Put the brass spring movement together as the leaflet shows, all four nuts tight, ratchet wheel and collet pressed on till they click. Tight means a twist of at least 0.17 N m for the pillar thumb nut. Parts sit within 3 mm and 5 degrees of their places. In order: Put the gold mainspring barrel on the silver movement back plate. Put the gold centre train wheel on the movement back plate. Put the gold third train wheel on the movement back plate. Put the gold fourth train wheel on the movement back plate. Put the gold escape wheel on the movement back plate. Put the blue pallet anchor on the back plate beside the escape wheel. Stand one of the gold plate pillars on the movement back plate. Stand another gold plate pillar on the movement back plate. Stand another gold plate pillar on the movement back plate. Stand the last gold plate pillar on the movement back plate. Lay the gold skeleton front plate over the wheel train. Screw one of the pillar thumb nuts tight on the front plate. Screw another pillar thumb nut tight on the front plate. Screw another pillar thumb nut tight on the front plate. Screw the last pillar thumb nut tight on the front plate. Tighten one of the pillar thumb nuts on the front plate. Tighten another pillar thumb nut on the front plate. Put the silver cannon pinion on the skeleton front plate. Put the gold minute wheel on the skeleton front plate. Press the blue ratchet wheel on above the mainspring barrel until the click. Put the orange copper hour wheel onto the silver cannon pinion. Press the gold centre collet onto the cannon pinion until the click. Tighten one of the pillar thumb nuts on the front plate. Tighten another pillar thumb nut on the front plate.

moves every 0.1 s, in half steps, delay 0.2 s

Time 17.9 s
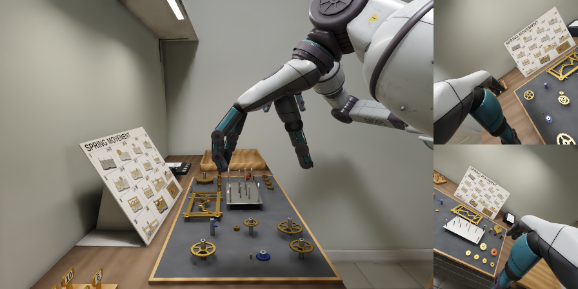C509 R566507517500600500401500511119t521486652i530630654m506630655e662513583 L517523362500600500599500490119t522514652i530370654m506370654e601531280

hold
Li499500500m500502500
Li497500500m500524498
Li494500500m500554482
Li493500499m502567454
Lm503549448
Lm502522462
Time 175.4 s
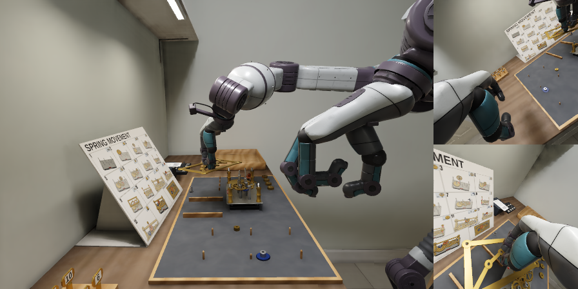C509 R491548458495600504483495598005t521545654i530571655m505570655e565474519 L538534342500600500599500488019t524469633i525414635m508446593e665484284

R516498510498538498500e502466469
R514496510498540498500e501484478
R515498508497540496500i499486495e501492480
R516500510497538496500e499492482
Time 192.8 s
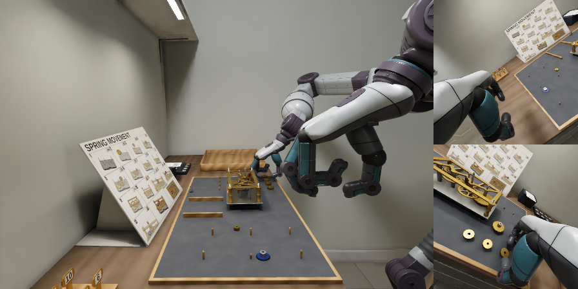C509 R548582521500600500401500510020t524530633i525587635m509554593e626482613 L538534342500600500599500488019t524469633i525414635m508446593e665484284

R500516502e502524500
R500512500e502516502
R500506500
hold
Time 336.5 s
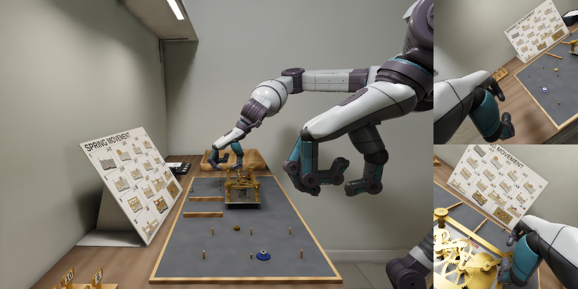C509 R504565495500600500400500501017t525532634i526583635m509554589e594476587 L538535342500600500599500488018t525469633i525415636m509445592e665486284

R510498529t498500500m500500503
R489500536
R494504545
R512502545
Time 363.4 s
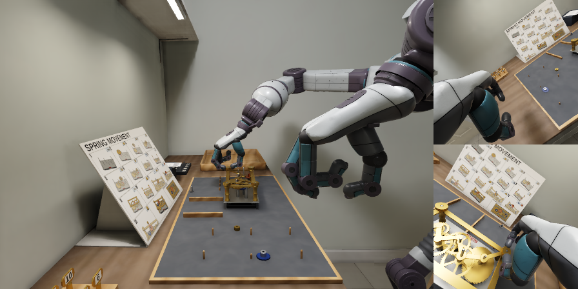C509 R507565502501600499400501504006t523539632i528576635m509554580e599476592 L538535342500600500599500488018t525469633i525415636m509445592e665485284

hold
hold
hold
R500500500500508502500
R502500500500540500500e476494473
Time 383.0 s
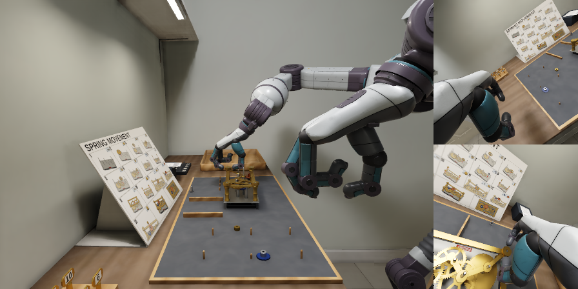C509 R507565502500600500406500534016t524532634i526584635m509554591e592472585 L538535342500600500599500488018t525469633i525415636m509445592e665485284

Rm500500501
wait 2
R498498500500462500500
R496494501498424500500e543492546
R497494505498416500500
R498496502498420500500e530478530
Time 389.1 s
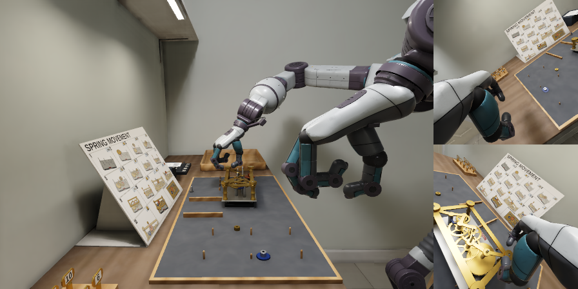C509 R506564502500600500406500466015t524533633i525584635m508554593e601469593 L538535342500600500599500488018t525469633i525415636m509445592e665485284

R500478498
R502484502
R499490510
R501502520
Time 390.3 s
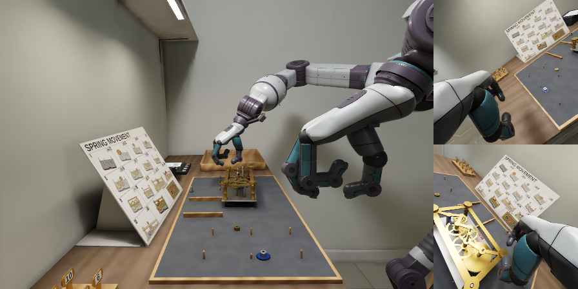C509 R506561505500600500406500466015t524533633i525584635m508554593e603467595 L538535342500600500599500488018t525469633i525415636m509445592e665484284

hold
R500506500
R500512502
R500518502
R498516500
hold
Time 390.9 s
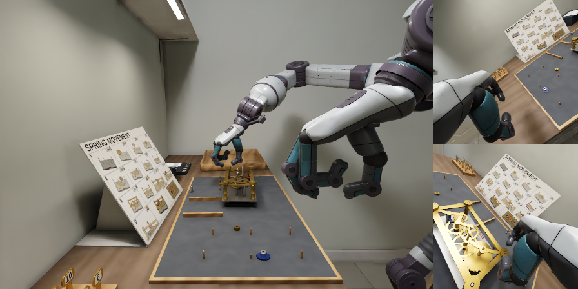C509 R506563505500600500406500466015t524533633i525584635m508554593e603468595 L538535342500600500599500488018t525469633i525415636m509445592e665484284

R500502500
hold
hold
R500504498t500502500i501496500
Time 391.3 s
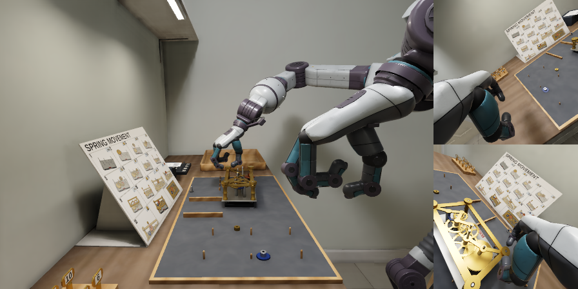C509 R506565505500600500406500466015t524533633i525584635m508554593e603469595 L538535342500600500599500488018t525469633i525415636m509445592e665484284

R499508496t500504500i501495500
Ri501495500
R500502500502500500500t500503500i500495500
Rt500498500i500495500
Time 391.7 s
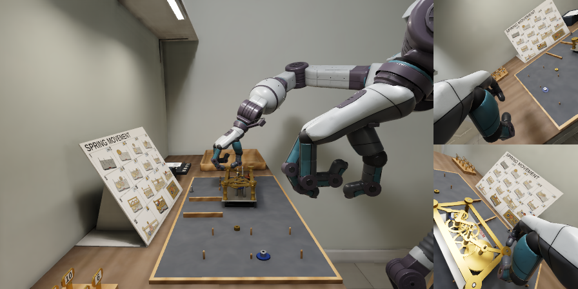C509 R506566504500600500406500466011t524535634i526579636m508554593e602469595 L538535342500600500599500488018t525469633i525415636m509445592e665484284

Rt500501498i500497498
Rt501510495i502489494m501500497
Rt502519492i503483490m501499496
Rt502517493i503484492
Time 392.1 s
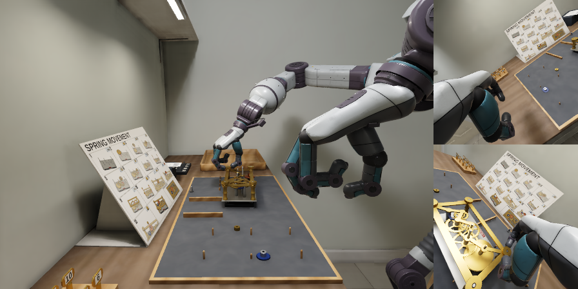C509 R506566504500600501406500466009t524536632i526577635m508554592e602469594 L538535342500600500599500488018t525469633i525415636m509445592e665484284

Rt502518493i503483492m500500496
Rm500500496
Rm500500496
R500500500500504500500t503518492i504482491m500500496
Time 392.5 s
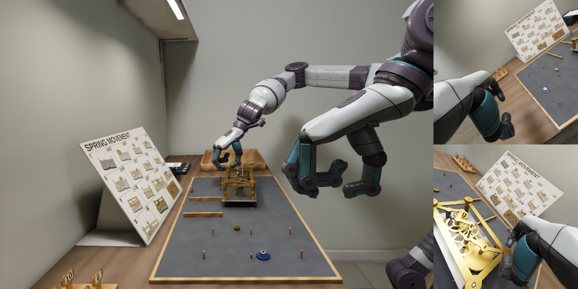C509 R506566504500600501406500466007t524538632i526576635m509554587e602469594 L538535342500600500599500488018t525469633i525415636m509445592e665484284

R502500500500526500500i504481490m500500496
R502500500500546500500t503519492m500500496e486506488
R502500498500536500500t504520491i500480489m500501497
Rm500501498
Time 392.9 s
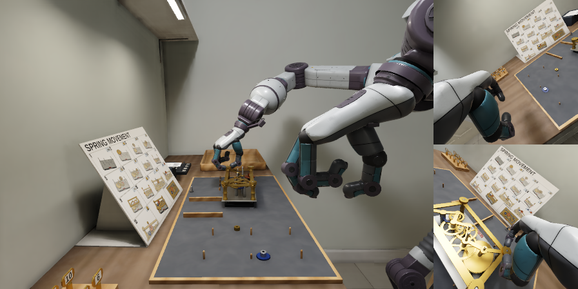C509 R506566505500600500401500483006t522538632i532575635m509553582e601470593 L538535343500600500599500488018t525469633i525415636m509445592e665485284

hold
Rm500502498
R500500498500504500500
R500500498500516500500
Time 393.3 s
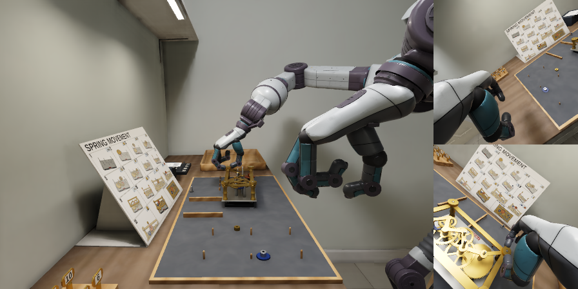C509 R506566505500600500401500489006t521539632i529575635m509555580e600470593 L538535343500600500599500488018t525469633i525415636m509445592e665485284

R502500498500526500500
R501502496502520500500t507519491i501481489
R500502498502510502500
hold
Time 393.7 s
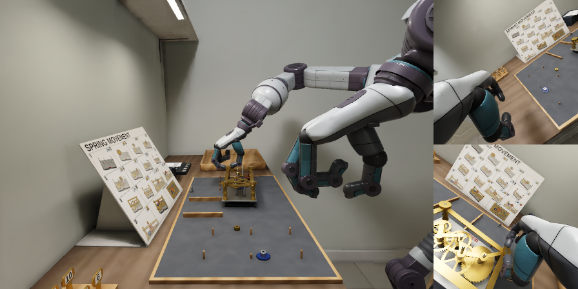C509 R506565505500600500400500501007t521539632i529575635m509556578e599470592 L538535342500600500599500488018t525469633i525415636m509445592e665485284

R499502496500500500500t508519491
hold
hold
Rt506515494i497482489
Rt502505498i498494497
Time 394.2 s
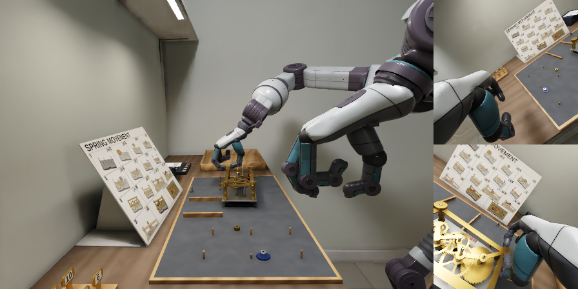C509 R506566505500600500400500504007t522538632i533575635m509556578e599471592 L538535343500600500599500488018t525469633i525415636m509445592e665485284

Rt499500500i500500501
Rt500500499i501501500
Rt501499500
Ri500500499
Rt501497500i498504500m500499504
Rt502494500i497508500m500499506
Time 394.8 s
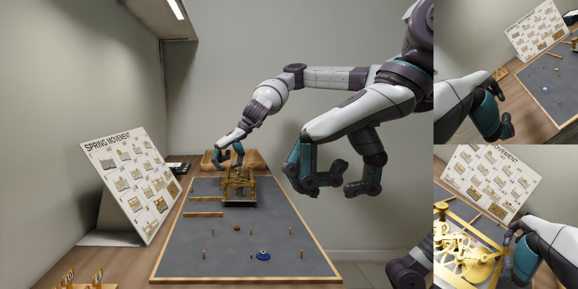C509 R507566504500600500400500503009t521537632i534576636m509556578e599471591 L538535342500600500599500488018t525469633i525415636m509445592e665485284

Rt503494501i494507500m500500507
Rt502497501m500500507
Rt501501501i496500500m500500507
Rt500503500i498499500m500499506
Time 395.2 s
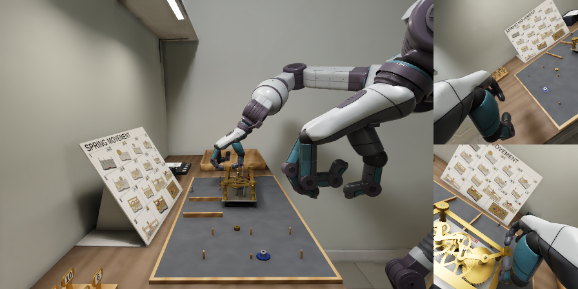C509 R506566504500600500400500503019t524531633i529584635m509555585e598471591 L538535342500600500599500488018t525469633i525415636m509445592e665485284

Ri498499500m500499504
hold
hold
R500486500t500498500i500502500 L500484500t499499500i500502499
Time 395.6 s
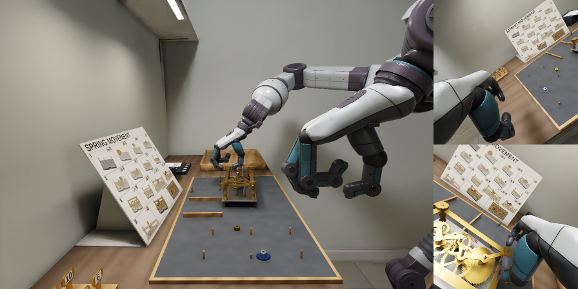C509 R506566504500600500400500503016t524533633i526583635m509554592e598471591 L538535342500600500599500488018t525469633i525415636m509445592e665485284

R502468502i500502500 L499470508t500497499i501504498m500500499
R508442513e520466511 L495470539t500499500i500501499m500500501
R516430530 L492484572500502498500t500498500i500502500m500500499
R528436557500498500500 L487500597500506500500t500500501i500499501m500500501e437488511
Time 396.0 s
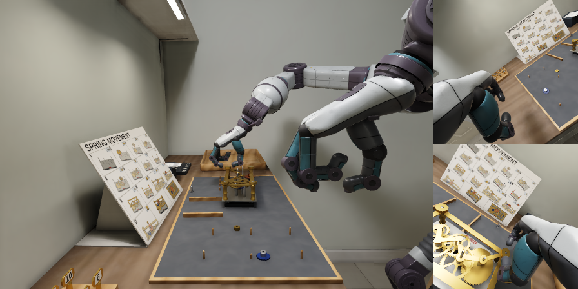C509 R507561505500600500400500503018t524532633i526585635m509554592e601467593 L538531344499600500599501488016t524468633i526417634m509445592e663485284

R540458581500496498500 L487516607500506500500e429486514
R545466593500496498500m500500501 L485522609500506500500
R550468594500496498500 L487526607500506500500
R547464592500496500500 L487524607500506500500
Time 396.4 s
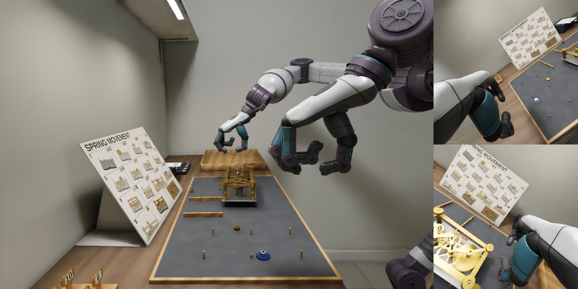C509 R514549518500600500400500502018t524531633i526585635m509554592e616464605 L535532364500600500599500485015t524467634i526417635m509445593e648483287

R547466590e597510555 L487526607e413494530
R547466590500496498500e598510549 L487524607500504500500e412492537
R547466592 L486524605500506500500e416496538
R547466592500496498500e599540541 L487524607500506500500e415500544
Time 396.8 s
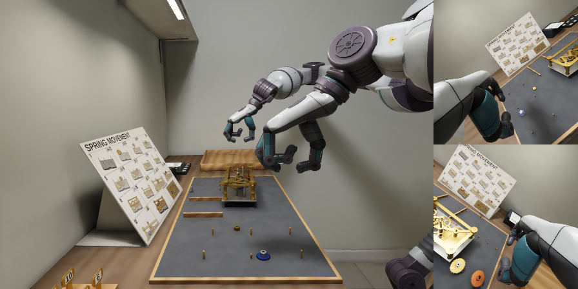C509 R524541538499600500400499499018t524531633i526585635m509554593e638467617 L532537387500600500598500481016t524467634i526417635m509445593e630482294

R547468592e594550535 L487524607500506500500e412502551
R548468594500498498500 L485524607500506502500e413504557
R545468593500496500500 L485526607500506502500e416506560
R545478587 L486524605500506500500e418508564
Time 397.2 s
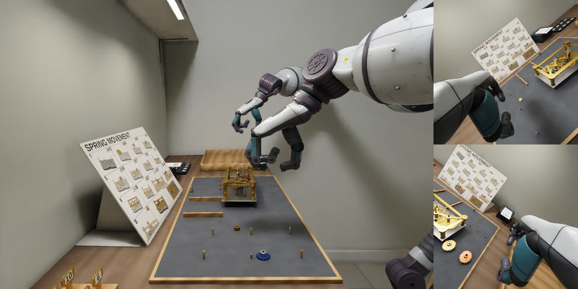C509 R535534558500600500400500496018t524531633i526585635m509554593e659476625 L529542411500600500597500477016t524467634i526417635m509445593e611482305

R541492579 L486522605500506500500e419508572
R525512551502498498500 L487524607e423510573
R509524521 L486528605502504502500e428514579
R501522504 L486542589502506502500e441522571
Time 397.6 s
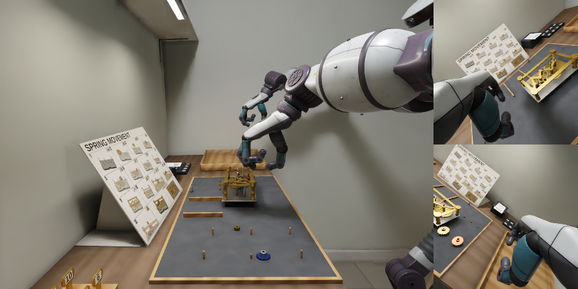C509 R544531576499600500400499495018t524531633i526585635m509554593e675483628 L526547434500600499596500473016t524467634i526417635m509445593e593484321

L489554568e455528557
L497550539
L502538514
L502520500
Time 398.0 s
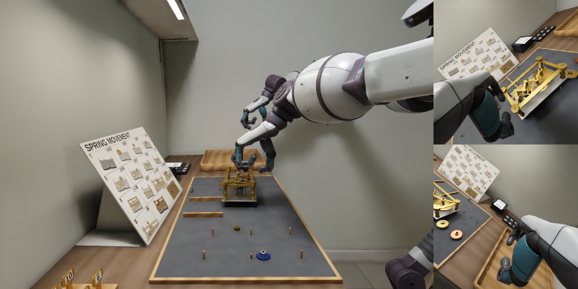C509 R544534577500600501400500494018t524531633i526585635m509554593e675483628 L524557452500600500596500470016t524467634i526417635m509445593e583489333

L500506498500500500500
hold
hold
hold
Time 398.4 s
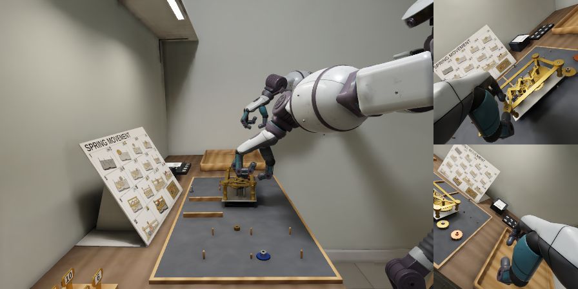C509 R544534577500600501400500494018t524531633i526585635m509554593e675483628 L524560452500600500596500470016t524467634i526417635m509445593e583490333

hold
hold
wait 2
L500508498
L500516498500502500500
